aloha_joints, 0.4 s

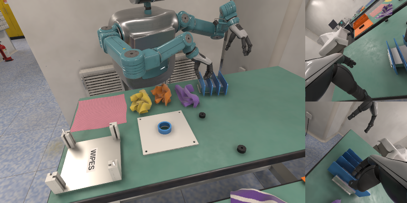R joints 95 10 -86 111 -125 71 -129, 434 105 77, 0 0 -100, 61 80 0, 15, tips 15 32 124, 21 62 126, 4 62 125. L joints 39 65 1 135 65 -99 40, 452 342 159, 0 0 -100, -100 0 0, 96, tips 15 12 123, 21 -106 124, 4 -106 125. Torso joints 195. Base. Camera 975 -535 503, -70 42 -57, 56 83 -8
[0.683, 1.140, 0.014, 2.348, 1.131, -1.728, 0.697, 1.00, 0.015, 0.012, 0.123, 0.021, -0.106, 0.124, 0.004, -0.106, 0.125, 1.658, 0.177, -1.499, 1.931, -2.177, 1.232, -2.256, 0.16, 0.015, 0.032, 0.124, 0.021, 0.062, 0.126, 0.004, 0.062, 0.125, 0.195, 0.000, 0.000, 0.000]

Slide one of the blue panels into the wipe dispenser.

[0.682, 1.140, 0.014, 2.348, 1.131, -1.728, 0.697, 1.00, 0.015, 0.012, 0.123, 0.021, -0.106, 0.124, 0.004, -0.106, 0.125, 1.642, 0.178, -1.515, 1.928, -2.200, 1.219, -2.252, 0.16, 0.015, 0.032, 0.124, 0.021, 0.061, 0.125, 0.004, 0.062, 0.125, 0.195, 0.000, 0.000, 0.000]
